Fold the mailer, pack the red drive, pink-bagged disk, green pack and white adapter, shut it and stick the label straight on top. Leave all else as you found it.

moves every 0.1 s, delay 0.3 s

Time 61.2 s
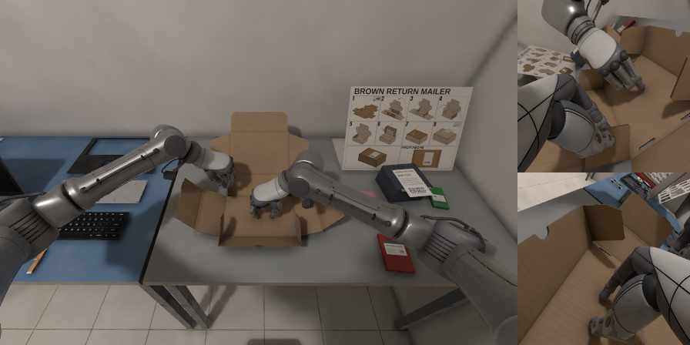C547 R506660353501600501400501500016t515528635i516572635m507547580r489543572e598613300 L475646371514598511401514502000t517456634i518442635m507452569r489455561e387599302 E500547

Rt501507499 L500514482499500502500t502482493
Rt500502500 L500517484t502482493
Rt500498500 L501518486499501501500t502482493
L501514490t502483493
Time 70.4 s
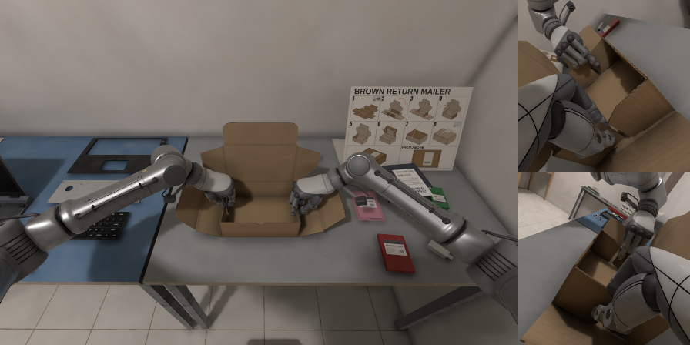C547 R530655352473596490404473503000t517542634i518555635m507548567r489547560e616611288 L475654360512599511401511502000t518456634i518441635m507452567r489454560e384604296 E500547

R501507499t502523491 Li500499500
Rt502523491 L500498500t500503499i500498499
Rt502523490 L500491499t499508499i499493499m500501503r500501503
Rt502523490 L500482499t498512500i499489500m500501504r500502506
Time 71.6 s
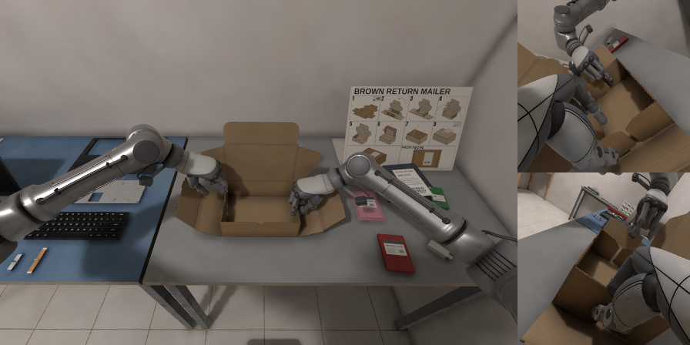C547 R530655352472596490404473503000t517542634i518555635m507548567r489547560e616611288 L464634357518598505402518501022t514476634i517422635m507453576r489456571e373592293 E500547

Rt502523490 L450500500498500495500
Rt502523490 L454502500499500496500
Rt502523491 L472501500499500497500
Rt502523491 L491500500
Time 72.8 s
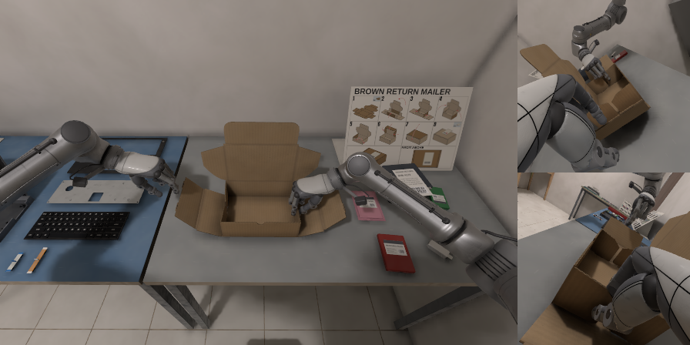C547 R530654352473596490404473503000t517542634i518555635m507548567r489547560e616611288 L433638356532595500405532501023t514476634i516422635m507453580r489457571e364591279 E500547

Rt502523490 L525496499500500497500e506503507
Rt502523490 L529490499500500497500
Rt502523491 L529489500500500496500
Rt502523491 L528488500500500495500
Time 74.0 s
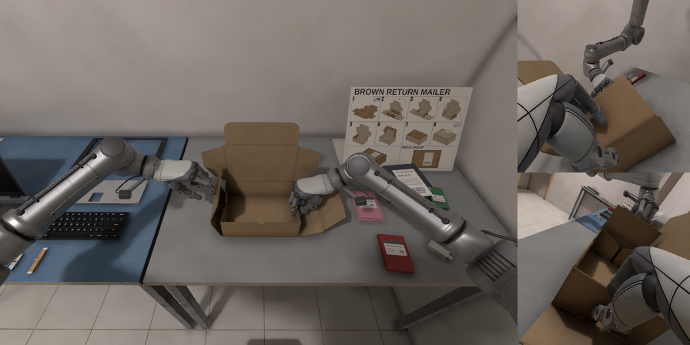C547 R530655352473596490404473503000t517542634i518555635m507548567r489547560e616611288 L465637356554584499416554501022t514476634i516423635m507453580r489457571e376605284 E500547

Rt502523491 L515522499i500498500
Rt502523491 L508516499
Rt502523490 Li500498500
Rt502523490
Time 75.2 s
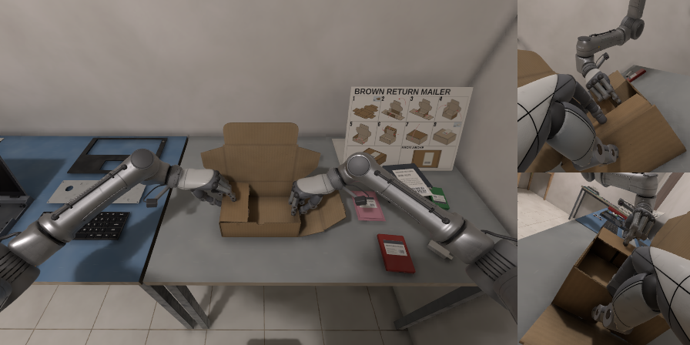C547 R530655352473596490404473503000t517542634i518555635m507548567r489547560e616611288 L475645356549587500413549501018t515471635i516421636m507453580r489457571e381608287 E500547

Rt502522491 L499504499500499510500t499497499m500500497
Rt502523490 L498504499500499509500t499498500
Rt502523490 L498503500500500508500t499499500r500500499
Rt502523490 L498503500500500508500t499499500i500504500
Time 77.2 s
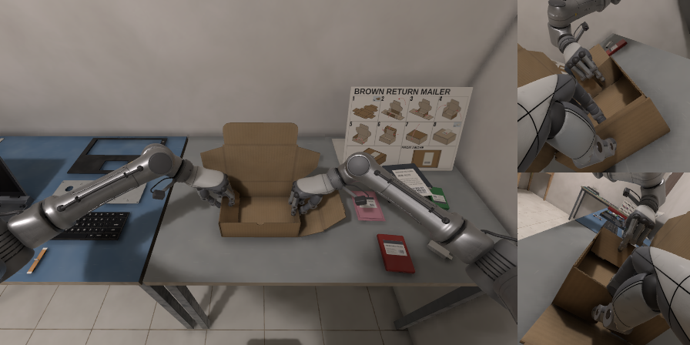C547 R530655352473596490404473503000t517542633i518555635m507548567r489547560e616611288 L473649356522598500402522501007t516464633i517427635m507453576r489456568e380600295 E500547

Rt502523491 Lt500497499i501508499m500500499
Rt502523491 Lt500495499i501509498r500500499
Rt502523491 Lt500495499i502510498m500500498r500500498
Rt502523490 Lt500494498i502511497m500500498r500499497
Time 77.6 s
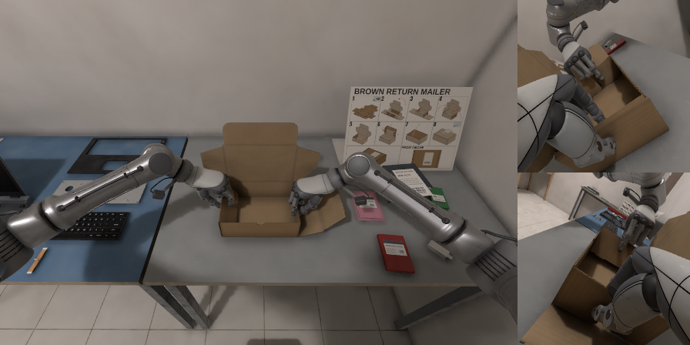C547 R530655352473596490404473503000t517542633i518555635m507548567r489547560e616611288 L473649356521598500402521501005t517462632i516429635m507453576r489456568e380600294 E500547

Rt502523490 Lt500493498i502512497m500500497
Rt502522490 Lt500493498i501513497r500499498
Rt502522490 Lt500492498i501513496m500500497r500499498
Rt502522491 L499502499500501501500t500490497i502515496m500499498
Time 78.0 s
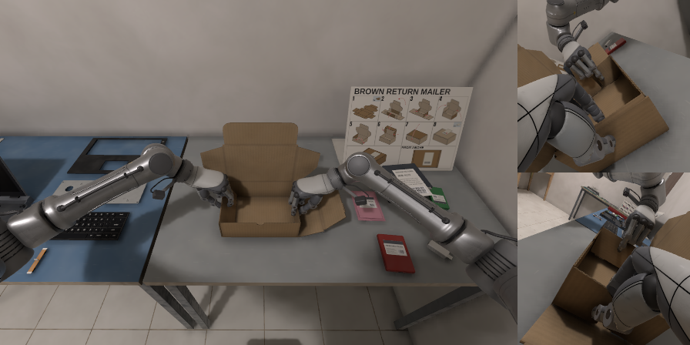C547 R530655352473596490404473503000t517542634i518555635m507548567r489547560e616611288 L473649356521598500402521501002t517460632i517431635m507453573r489455565e380600294 E500547

Rt502522491 L499504499t501489496i503516495m500499498r500500498
Rt502522491 L499505499500500501500t500488496i503517495m500499498r500500498
Rt502523491 L500507499t501488496i503518494
Rt502523491 L500509499500500502500t500488496m500500498r500499499
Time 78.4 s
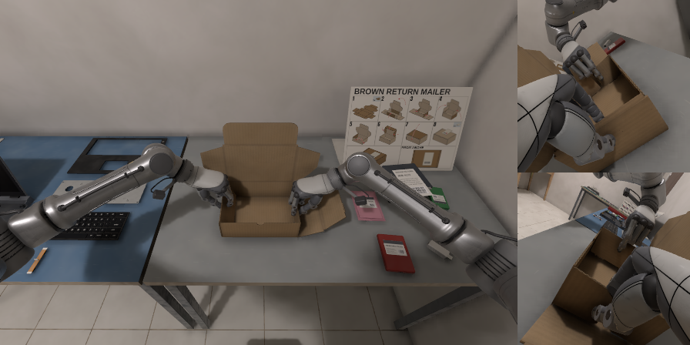C547 R530655352473596490404473503000t517542633i518555635m507548567r489547560e616611288 L473649356521598500402521501001t517459632i517431635m507452570r489454563e380600295 E500547

Rt502523491 L500510499500500503500t500488496r500499499
Rt502523491 L500512499500500504500t500488496
Rt502522490 L500514499499500505500t500488496
R501507499t502522490 L500514499499500505500t500488496
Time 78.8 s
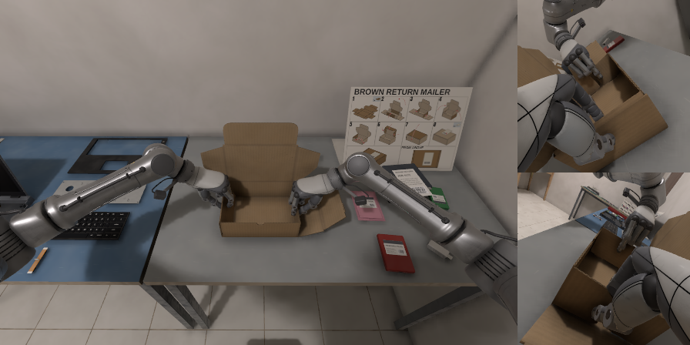C547 R530655353473596490404473503000t517542634i518555635m507548567r489547560e616611288 L473650356519598501402519501000t517458632i517432635m507452568r489453561e381600296 E500547

Rt502522490 L500513499500500505500t500488496
Rt502522491 L501514499500500506500t500488496
R500507499t502522491 L500516499499500506500t501488496
Rt502522491 L500517499499500504500t501487495
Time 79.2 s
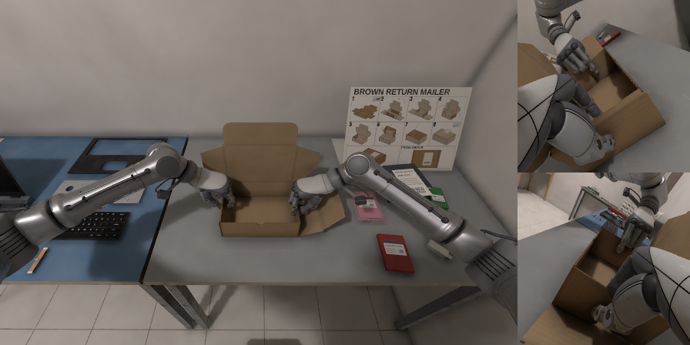C547 R530655353473596490404473503000t517542633i518555635m507548567r489547560e616611289 L473652357512599501401512501000t517458632i518433634m507451567r489453560e382600298 E500547

Rt502522491i505474487 L500519498498500504500t501487496
Rt502522491 L499520498498500503500t501487496
Rt502522491 L499521498498500502500t501486495
Rt502523491 L498521498t501485495
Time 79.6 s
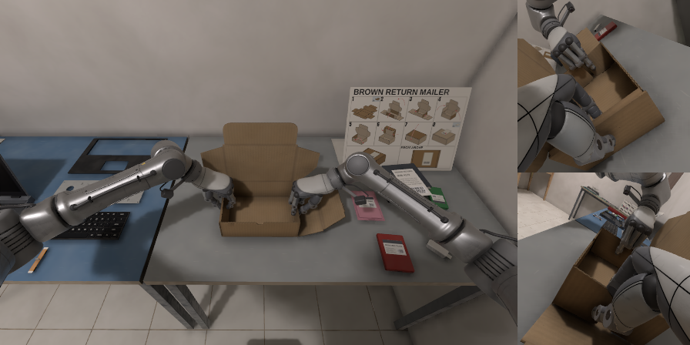C547 R530655353473596490404473503000t517542633i518555635m507548567r489547560e615611289 L474652357506600502400506501000t517460632i518438633m507451564r489453560e383599300 E500547

Rt502522491 Lt501485495i501508497
Rt502523491 Lt501484494
Rt502523491 Lt501484494
Rt502523491 Lt501484494
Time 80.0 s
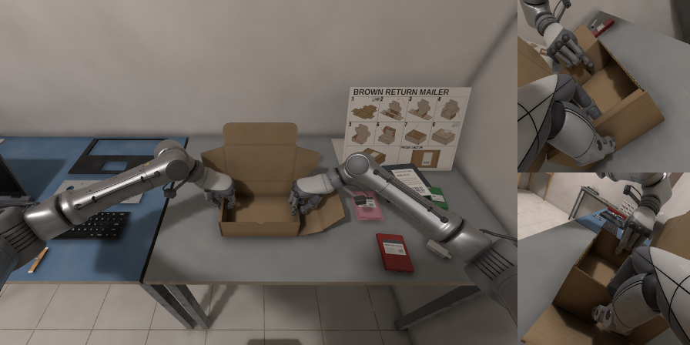C547 R530655353472596490404473503000t517542633i518555635m507548567r489547560e615611289 L474653357504600502400504501000t517461633i518441632m508451563r489453560e384599301 E500547

Rt502523491 Lt501484494
Rt501516494i503482492 L497519498t502481493i502511496
R499504499t500505498i501494498 L496515498498500497500t502478492i502513495
R498502499t500499500i499500500 L496511498498500495500t502478491i502514494
Ri499500500 L496508498497500494500t502478492
Rt500499500i500500499 L496505498498499493500t502478491
Ri500500499 L496501499498499493500t502478491
R500500499t500497500i500503499 L496498499498500494500t502476491i503517493
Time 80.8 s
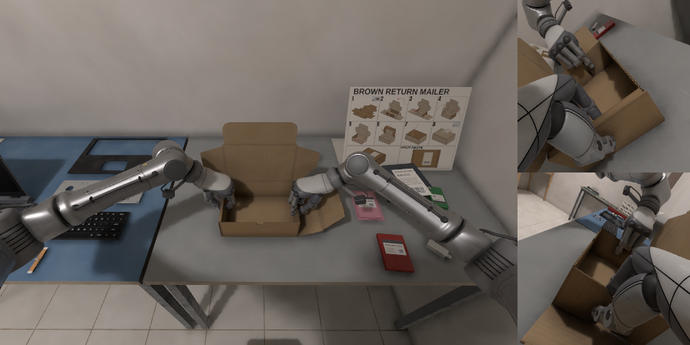C547 R529654353472596489404473503000t517541634i518557636m507548567r489547560e615611289 L474652357508600502400508502000t517461633i518441632m507451564r489453560e382599299 E500547

R500492499t499492500i499510499m500500502r500499502 L497495499499500493500t502476491
R500482498t498488500i498515499m500499508r500497508 L499493498499500493500t502475490
R500470498t498488500i499514500m500500506r500499508 L499494498t502475490
R504463499t498489500i499512501m500497506r500499506 Lt502476490i503518492
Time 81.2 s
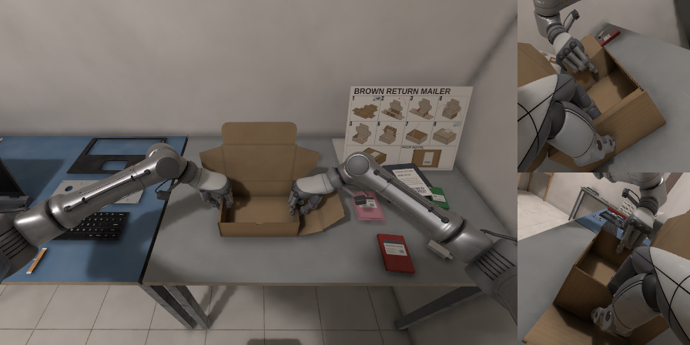C547 R529654352472595489404473503000t517538634i518558635m507548568r489547560e616610287 L473651356516599501401516502000t517461633i518441633m507450567r489453560e380600295 E500547

R518467501502500499500m500498504r500499504 L501501499500500500500t502476490
R533475504505500497500t500497501m499500505 L501504499500500501500t502476490
R541478504506500496500t500500501r500499502 L501505499500500502500t502476490
R543481504506500496500m500501502 L501505499500500503500t502476490
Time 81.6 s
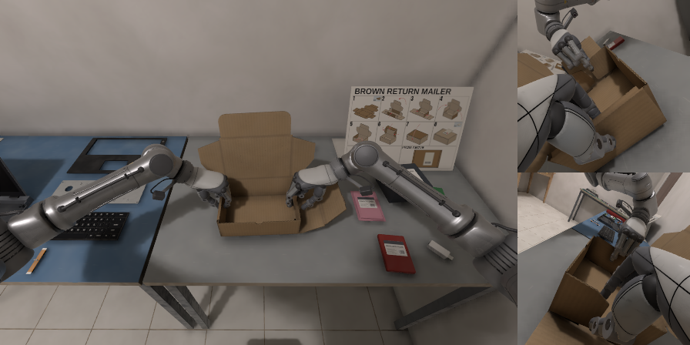C547 R531641352473596489404473503021t514524634i516576635m507546575r489545568e621604288 L473650355520598500402520501000t517460633i518441633m507451567r489453560e380600294 E500547

R544489502504500499500t500501500m500500502r500500501 L501506499500500503500t502476490
R547497501501500502500m500500501 L500507500500500503500t502476490
R549500500500500504500 L500507499499499504500t502476490
R544502500500500504500 L500509499499499505500t502476490
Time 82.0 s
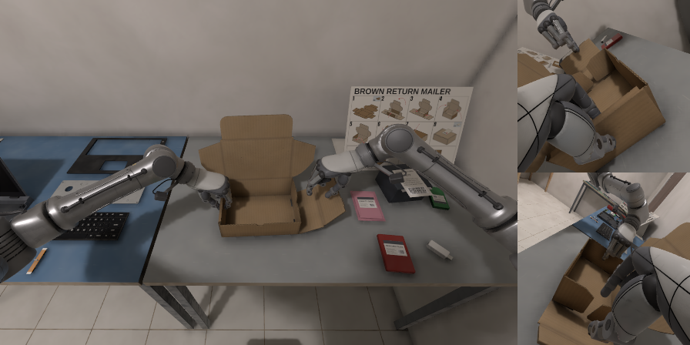C547 R549632354478597498403478501023t514523635i516578635m507547579r489543571e631596283 L473652355517599500401517502000t517461633i518441633m507451566r489453560e381600295 E500547

R525502501 L500511499499500505500t502476490
R507501501499500501500 L500513499499500504500t502476490
R499500501 L500515499498500504500t502476490
L500517499498500504500t502476490
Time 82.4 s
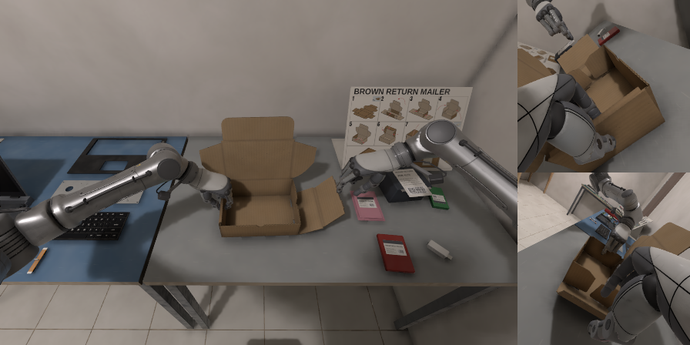C547 R568632355472596500404472502023t514523634i516578635m507547580r489543571e636594277 L473652356510599501401510501000t517460633i518441633m507451565r489453560e381600298 E500547

L499518499t502476490
L499520499498500502500t502476490i503517492
L499522499t502476490
L499523499t502476490
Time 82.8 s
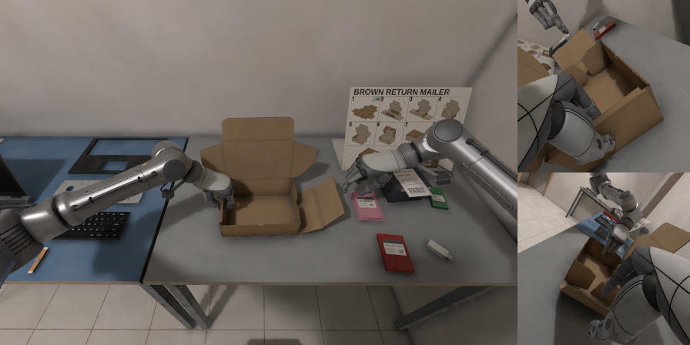C547 R569632355472596499404472502023t514523634i516578635m507547580r489544571e636594278 L473653357505600502400505501000t517460633i518441633m508451563r489453560e383599300 E500547

Lt502475490
Lt503475490
L498519499t503475490
L498514499t503475490
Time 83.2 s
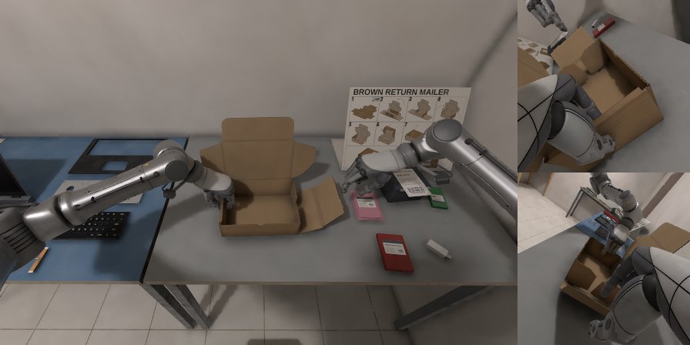C547 R569632356472596499404472502023t514523634i516578635m507547580r489544571e636595279 L473653358504600502400504501000t517461633i518442632m508452562r489453560e383599301 E500547

L498510499t503475490
L498507499t502475490
L499507499t502475490
L499507499t502475490
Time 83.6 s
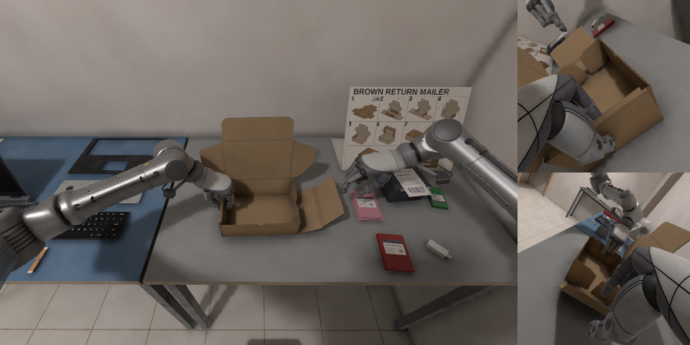C547 R569632355472596499404472502023t514523634i516578635m507547580r489544571e636594278 L473653357504600501400504501000t517461633i518442633m508451563r489453560e383599300 E500547

Lt502475490
Lt502475490
Lt502476490
Lt502476490
R499501500 Lt502476490
Lt502476490
Lt502476490
Lt502476490
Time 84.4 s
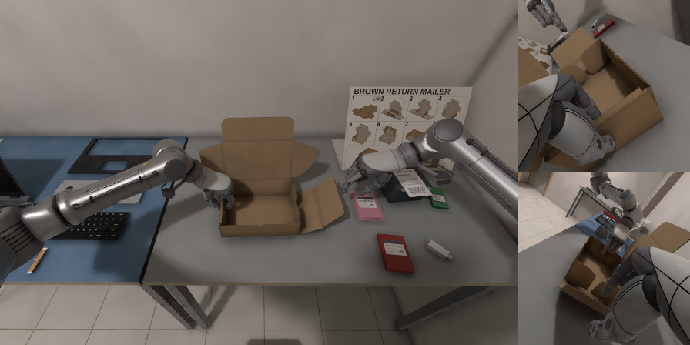C547 R569632355472596499404472502023t514523634i516578635m507547580r489544571e636594277 L473653356504600501400504501000t517461633i518441633m508451564r489453560e383599299 E500547

Lt502476490
Lt502476490
L499506499499501498500t502476490
L498503499499501495500t502476490
L497500499499500493500t502475490
L498498499500500493500t502475490
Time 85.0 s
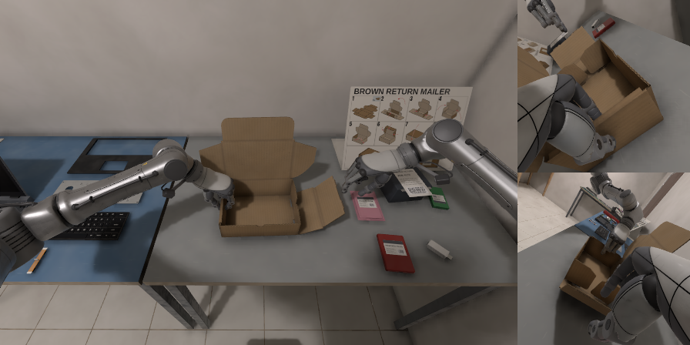C547 R569632355472596499404472502023t514523634i516578635m507547580r489544571e636594277 L473652356505600500400505501000t517461633i518441633m508451564r489453560e383599299 E500547

L498495498500500492500t502475490
L498493498499500492500t502475490
L498496499500500494500t502476490
L499501499500500498500t502476490
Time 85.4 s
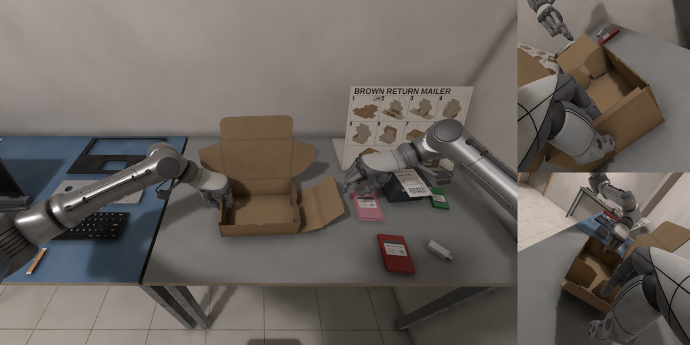C547 R569632354472596499404472502023t514523634i516578635m507547580r489544571e636594276 L473651355515599500401515501000t517461634i518441633m507451566r489453560e381600295 E500547

L500504499500500501500t502476490
L501504499500500503500t502476490
L501504499500500503500t502476490
L500505499500500503500t502476490
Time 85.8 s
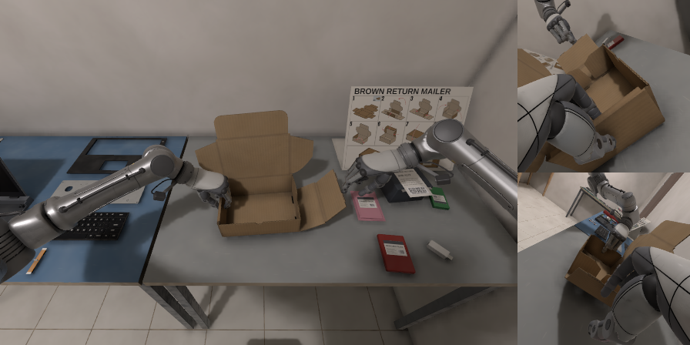C547 R569632354472596499404472502023t514523634i516578635m507547580r489544571e636594276 L473651355519598500402519501000t517461634i518441633m507451566r489453560e380601294 E500547

L500506499500500504500t502476490
L500508499499500505500t502476490
L500510499499500505500t502476490
L499512499499500504500t502476490
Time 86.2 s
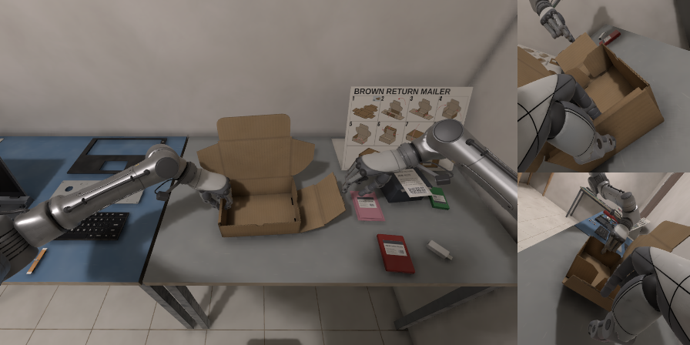C547 R569632354472596499404472502023t514523634i516578635m507547580r489544571e636594277 L473652356513599501401513502000t517460634i518441633m507451565r489453560e381600296 E500547

L498514499499500504500t502476490
L498516499499499504500t502476490
L498518499t502476490
L498520499498500502500t502476490
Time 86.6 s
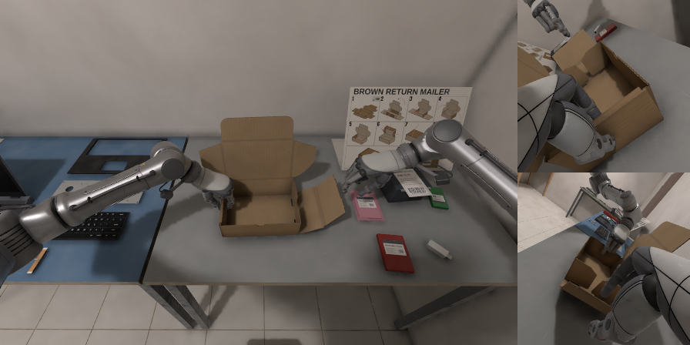C547 R569632355472596499404472502023t514523634i516578635m507547580r489544571e636595277 L473653357507600501400507502000t517460633i518441633m508451564r489453560e383599299 E500547

L497522499t502476490
L497524499t502476490
Lt502476490
L496524498t503475490
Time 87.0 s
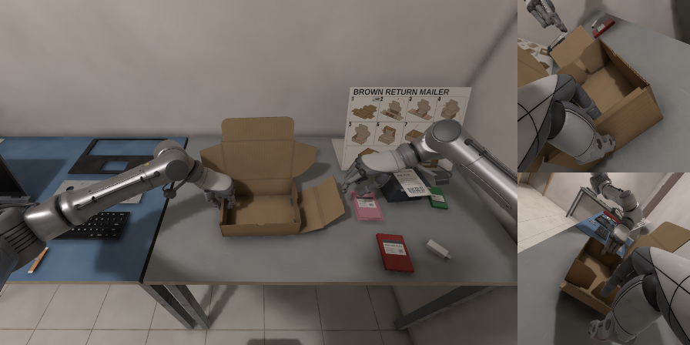C547 R569632355472596499404472502023t514523634i516578635m507547580r489544571e635595278 L474653357504600502400504501000t517461633i518441633m508451563r489453560e384599301 E500547

Lt503475490
Lt503475490
Lt503475490
Lt503475490
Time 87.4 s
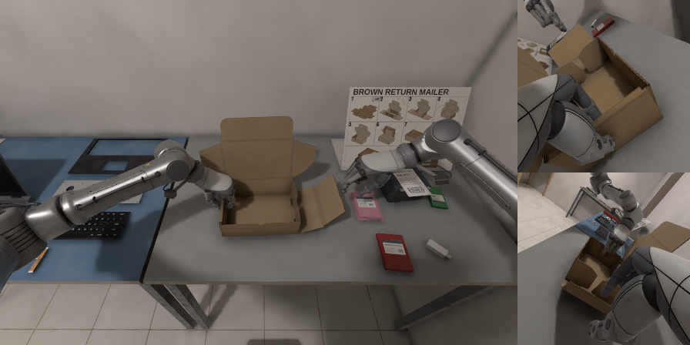C547 R569632356472596499404472502023t514523634i516578635m507547580r489544571e635595279 L474653358504600502400504501000t517461633i518442632m508452563r489453560e384599301 E500547

Lt503475490
L497521499t502477491i502514494
L497516498t502478492i502513495
L496512498498500500500t502479492i502512495
L497507499t502480493
L497506499t502481493i502512495
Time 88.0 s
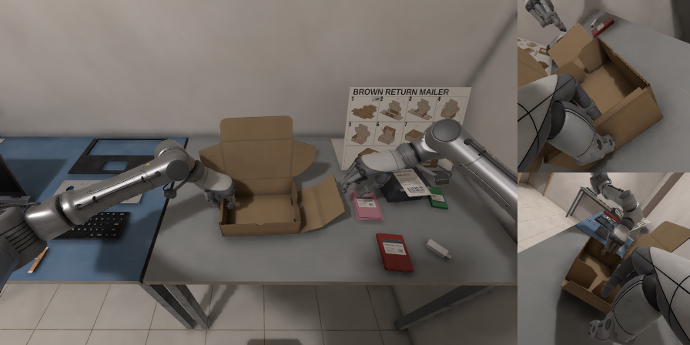C547 R569632355472596499404472502023t514523634i516578635m507547580r489544571e635595278 L474653357503600502400503501000t517461633i518441633m508451563r489453560e383599301 E500547

L497506499t502481493
Lt502482493
Lt501482493i502512495
Lt501482494
